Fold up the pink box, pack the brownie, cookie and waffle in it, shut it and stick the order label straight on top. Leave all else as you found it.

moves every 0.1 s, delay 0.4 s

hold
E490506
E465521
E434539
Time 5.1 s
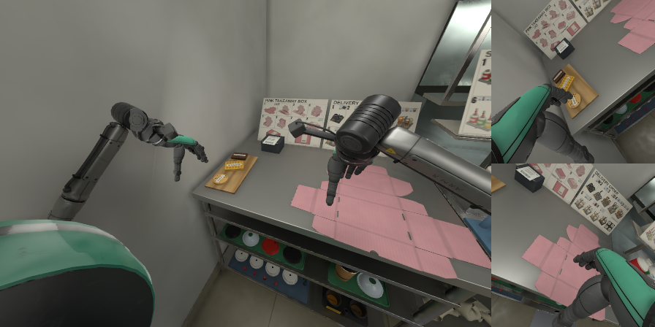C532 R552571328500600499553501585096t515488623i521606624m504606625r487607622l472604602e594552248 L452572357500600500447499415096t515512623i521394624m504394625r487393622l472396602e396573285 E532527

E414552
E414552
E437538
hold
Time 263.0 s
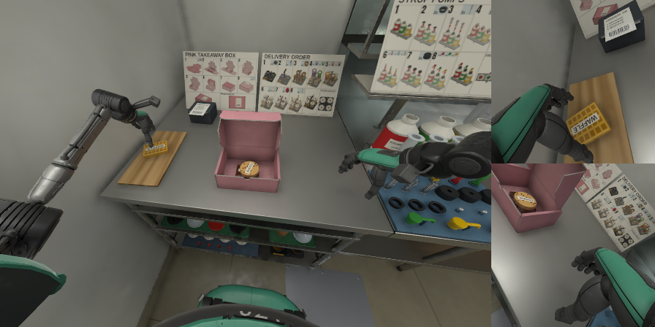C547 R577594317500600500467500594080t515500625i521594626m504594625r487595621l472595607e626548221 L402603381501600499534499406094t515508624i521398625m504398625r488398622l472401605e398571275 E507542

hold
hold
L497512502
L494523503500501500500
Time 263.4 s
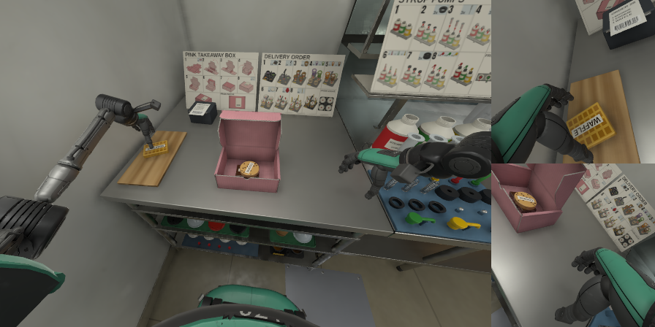C547 R577594317500600500467500594080t515500625i521594626m504594625r487595621l472595607e626548221 L400606383500600500535500406094t515508624i521398625m504398625r488398622l472401605e399571276 E507542

L495525502
L497521502
L499518501
L500515500
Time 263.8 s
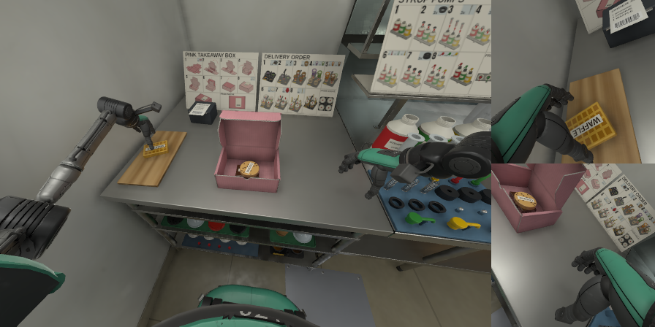C547 R577594317500600500467500594080t515500625i521594626m504594625r487595621l472595607e626548221 L399610383500600500535500406094t515508624i521398625m504398625r488398622l472401605e400572277 E507542

L500509499
hold
hold
hold
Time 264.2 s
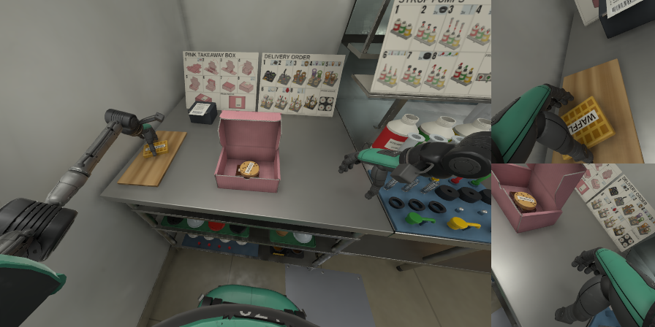C547 R577594317500600500467500594080t515500625i521594626m504594625r487595621l472595607e626548221 L398619384500600500534500406094t515508624i521398625m504398625r488398622l472401605e402574276 E507542

L499499500t500497500i500503500m500503500r500502500l500503502
L499500500501500500500t500495500i500505500m500506500r500504500l500505502
L499500500t500495500i500505500
Lt500496500i500504500m500505500r500504500l500501501
Lt500495500i500504500m500505500r500504500l500504502
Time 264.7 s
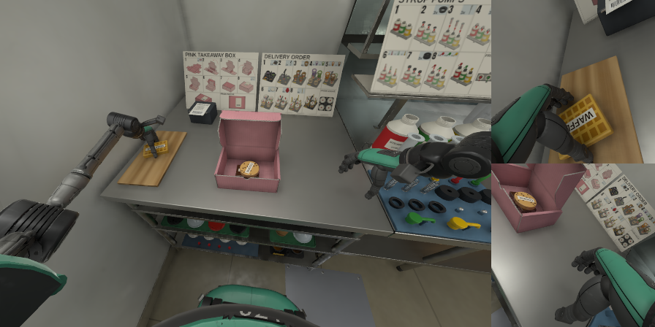C547 R577594317500600500467500594080t515500625i521594626m504594625r487595621l472595607e626548221 L398620384500600500534500406094t515508624i521399625m504399625r488398622l472401605e402574276 E507542

Lt500495500i500504500m500505500r500504500l500510502
Lt500495500i500504500m500505500r500504500
Lt500495500i500504500m500505500r500504500l500506500
Lt500501500i500504500m500501500r500504500l500505500
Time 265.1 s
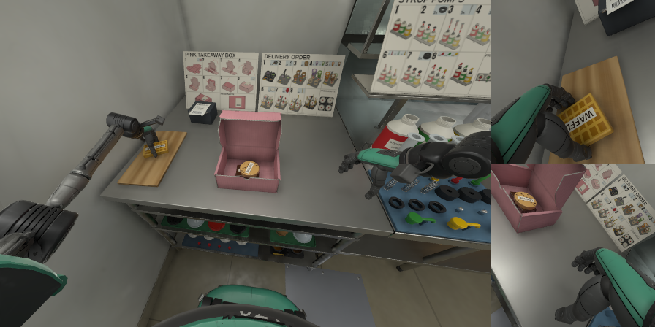C547 R577594317500600500467500594080t515500625i521594626m504594625r487595621l472595607e626548221 L398620384500600501534501406081t515502624i521405626m504405625r488403622l472405607e402575276 E507542

Lt499500500i500499500r500505500
Lt500493500i500501500m500501500r500506500l500496500
Lt500486500i500505500m500503500
Lt500483500i500507500m500504500r500502500
Lt500485500m500505500
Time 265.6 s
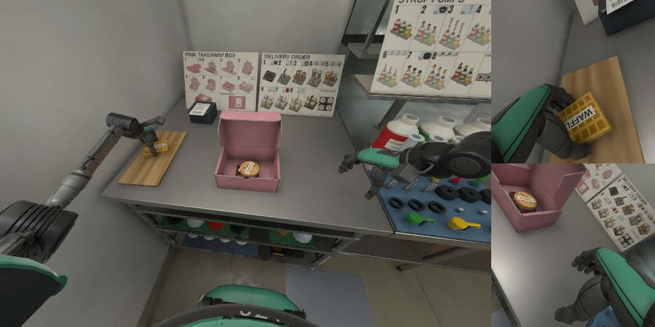C547 R577594317500600500467500594080t515500625i521594626m504594625r487595621l472595607e626548221 L398620384500600501534501406073t515499624i521410625m504410625r488409622l472418609e402575276 E507542

Lt500484500i500508500m500506500l500501500
hold
L500497500t499484500
L500487500
L500475500499500500500
L500464499
L502458498
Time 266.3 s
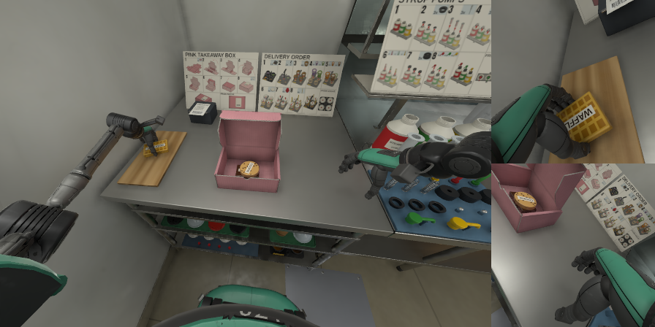C547 R577594317500600500467500594080t515500625i521594626m504594625r487595621l472595607e626548221 L398620384500600501534501406070t516496624i521411625m504411625r488411622l472414609e402575276 E507542

L509460493500502500500
L518467487500504499500
L529482478500506500500e488500487
L538493471499507500500
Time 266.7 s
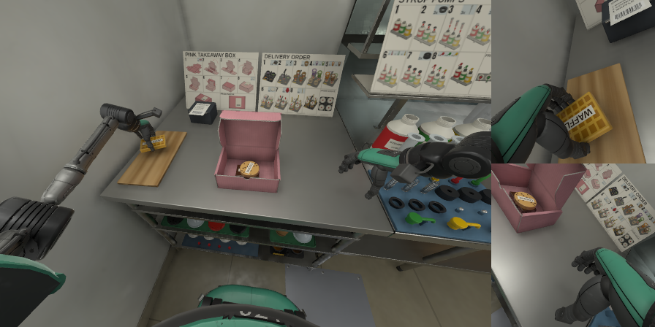C547 R577594317500600500467500594080t515500625i521594626m504594625r487595621l472595607e626548221 L398611384500600500534500406070t515496624i521411625m504411625r488411622l472414609e400572276 E507542

L543500467499508500500
L544500466499508499500
L544500466499508499500
L544500466499508499500
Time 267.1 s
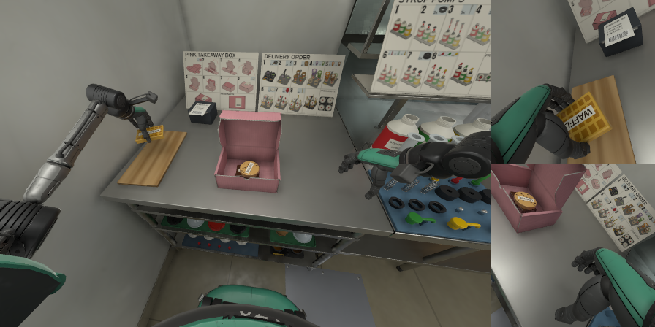C547 R577594317500600500467500594080t515500625i521594626m504594625r487595621l472595607e626548221 L405597378500600501529501404070t515496624i521411625m504411625r488411622l472414609e396570274 E507542

L544500466499508500500
L545500467499509500500
L545500467499509499500
L545501466499508499500
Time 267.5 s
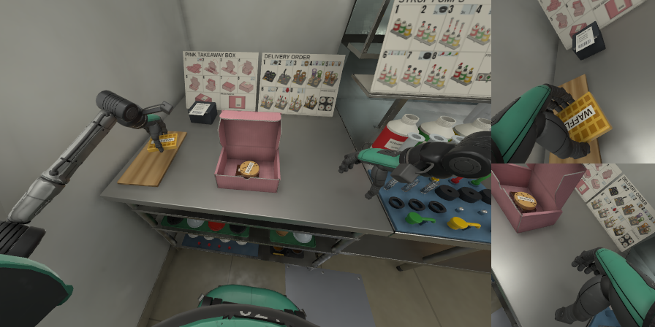C547 R577594317500600500467500594080t515500625i521594626m504594625r487595621l472595607e626548221 L424597364500600500518500402070t515496624i521411625m504411625r488411622l472414609e393573266 E507542

L544501466500508500500
L545500468500508500500
L546499472499507499500
L547500478499506499500
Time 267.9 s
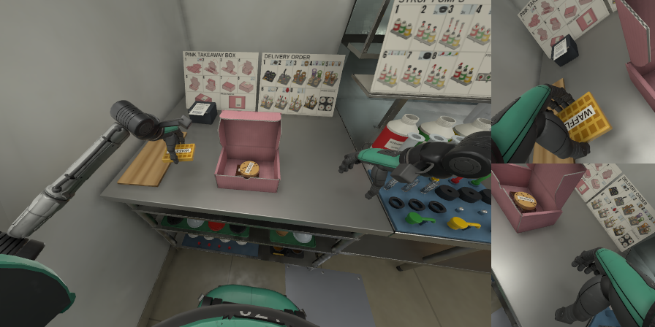C547 R577594317500600500467500594080t515500625i521594626m504594625r487595621l472595607e626548221 L443597350500600500506500400070t515496624i521411625m504411625r488411622l472414609e393576263 E507542

L550501488499504500500
L552500497500502500500
L550501507500501500500
L546503516
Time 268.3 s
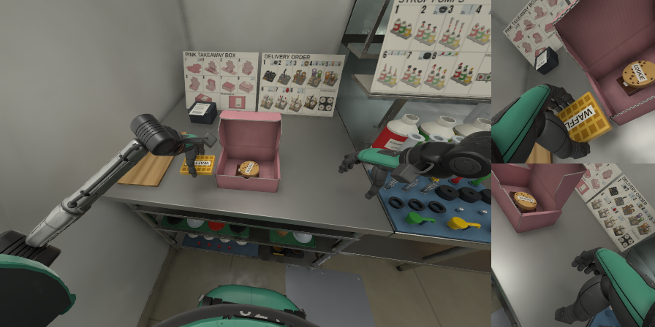C547 R577594317500600500467500594080t515500625i521594626m504594625r487595621l472595607e626548221 L462597336500600500495500400070t515496624i521411625m504411625r488411622l472414609e398581264 E507542

L541505527e537498525
L535507534e532494522
L525513532
L516520524
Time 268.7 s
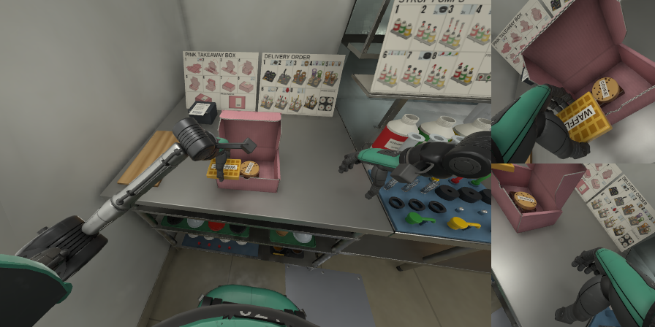C547 R577594317500600500467500594080t515500625i521594626m504594625r487595621l472595607e626548221 L484597334500600500491500400070t515496624i521411625m504411625r488411622l472414609e414586273 E507542

L507525514
L501527506
L499523501
L499516500
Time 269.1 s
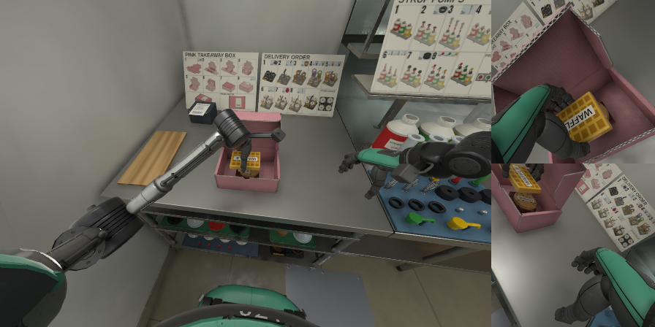C547 R577594317500600500467500594080t515500625i521594626m504594625r487595621l472595607e626548221 L499601347499600499491499400070t515496624i521411625m504411625r488411622l472414609e428585283 E507542

L499509500
hold
hold
hold
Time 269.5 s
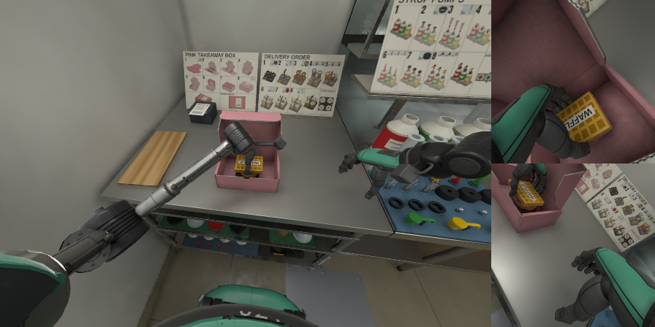C547 R577594317500600500467500594080t515500625i521594626m504594625r487595621l472595607e626548221 L501612351500600499491499400070t515496624i521411625m504411625r488411622l472414609e430587281 E507542

Lt499492500i500504500m500503500r500501500
Lt500499500i500501500m500501500r500501500
Lt500501500i500499500m500499500r500499500l500499500
Lt500501500i500498500m500498500r500498500l500498500
Lt500501500i500497500m500497500r500497500l500497500
Lt500502500i500497500m500497500r500497500l501500500
Lt500506500i500493500m500493500r500493500l501493498
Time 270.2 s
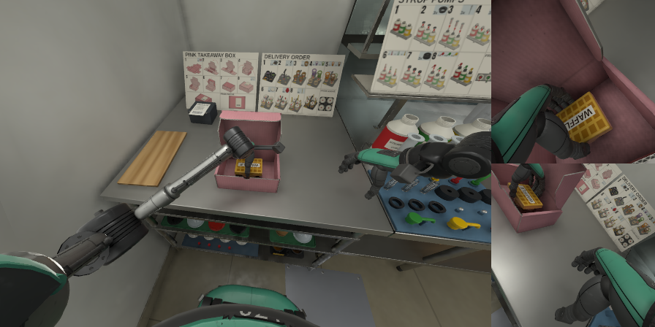C547 R577594317500600500467500594080t515500625i521594626m504594625r487595621l472595607e626548221 L501614351500600500491500400071t515497624i521411625m504411625r488411622l472414609e430587280 E507542

Ll500491497
hold
Lr500498500l499496498
hold
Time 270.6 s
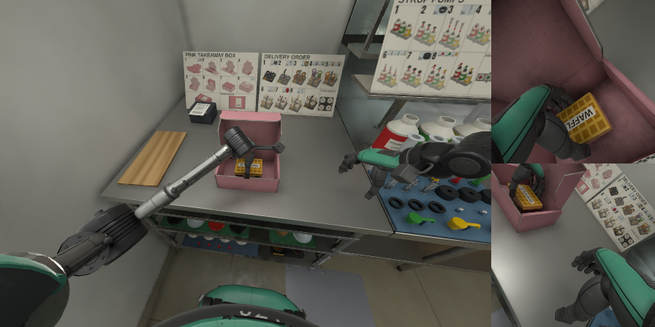C547 R577594317500600500467500594080t515500625i521594626m504594625r487595621l472595607e626548221 L501614351500600500491500400077t515499624i521408625m503408625r487408622l472412609e430587280 E507542

Ll500498499
hold
hold
hold
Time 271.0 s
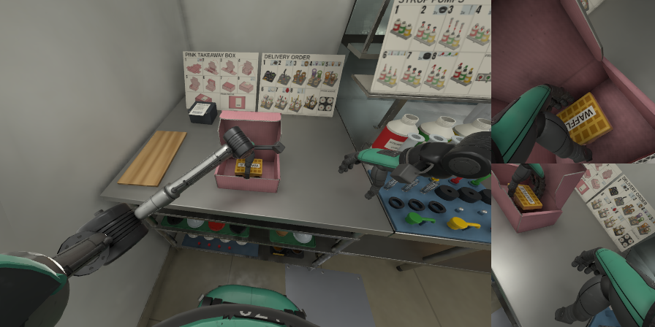C547 R577594317500600500467500594080t515500625i521594626m504594625r487595621l472595607e626548221 L501614351500600500491500400088t515505624i521402625m503402625r487402622l472403606e430587280 E507542

hold
Re498507501
Re495521499
Re490534499
Re486540500
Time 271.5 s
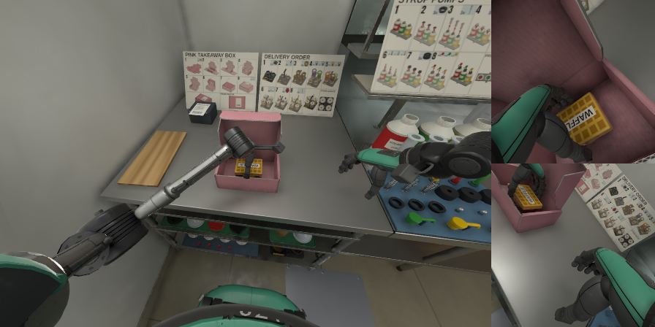C547 R577594317500600500467500594080t515500625i521594626m504594625r487595621l472595607e626548221 L501614351500600500491500400088t515505624i521402625m503402625r487401622l473402606e430587280 E507542

Re483542502
R500499500e480542503
Re476540505
Re474538506
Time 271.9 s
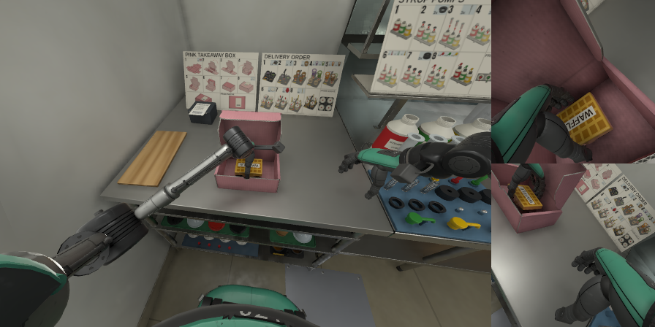C547 R576594317500600500467500594080t515500625i521594626m504594625r487595621l472595607e624556220 L501614351500600500491500400088t515505624i521402625m503402625r487401622l473402606e430587280 E507542

R500500500e472536508
Re469534509
Re467531511
Re466528512
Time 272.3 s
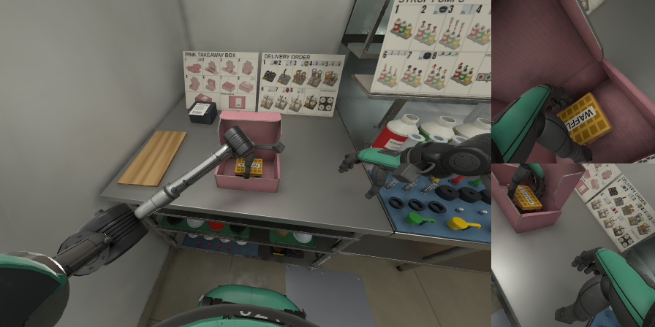C547 R577594317500600500467500594080t515500625i521594626m504594625r487595621l472595607e616574221 L501614351500600500491500400088t515505624i521402625m503402625r487401622l473402606e430587280 E507542

Re475519509
hold
hold
hold
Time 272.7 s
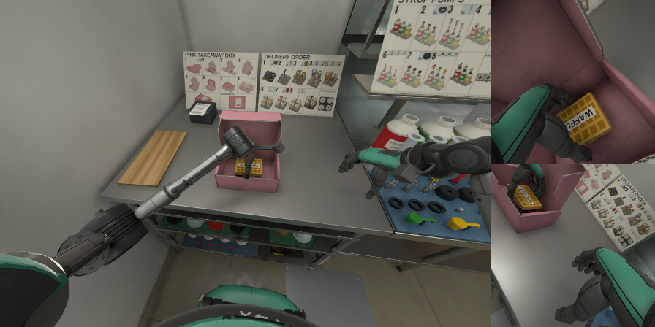C547 R577594317500600500467500594080t515500625i521594626m504594625r487595621l472595607e602589225 L501614351500600500491500400088t515505624i521402625m503402625r487401622l473402606e430587280 E507542

L500484499
L499470497
L495467491
L489474483
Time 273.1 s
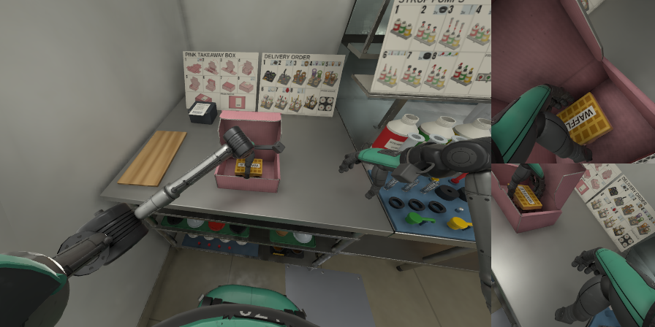C547 R576594317500600500467500594080t515500625i521594626m504594625r487595621l472595607e596593227 L501614351500600500491500400088t515505624i521402625m503402625r487401622l473402606e430587280 E507542

L481481474e479500493
L474488468e471501486
L467494470e466501481
L462496475
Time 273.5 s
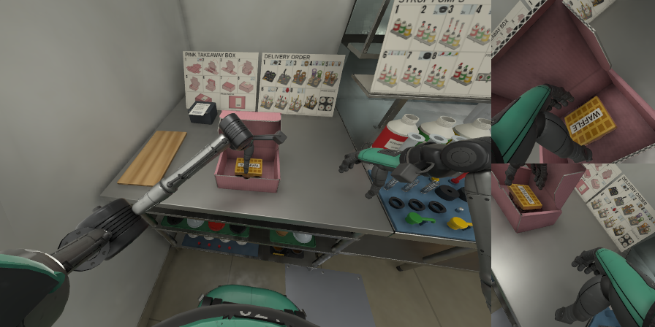C547 R576594317500600499467501594080t515500625i521594626m504594625r487595621l472595607e596593227 L500603348500600500491500400088t515505624i521402625m503402625r487401622l473402606e430586282 E507542

L456498484
L453498492499501500500
L455498497499504500500
L458497499500507500500
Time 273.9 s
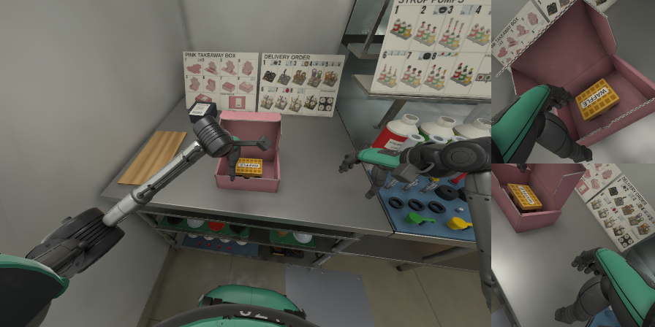C547 R576594317500600500467500594080t515500625i521594626m504594625r487595621l472595607e596593228 L488598336500600501491501400088t515505624i521402625m503402625r487401622l473402606e418586277 E507542

L463495501500511501500
L467493503500514501500
L470492504500516500500
L471492504500517500500
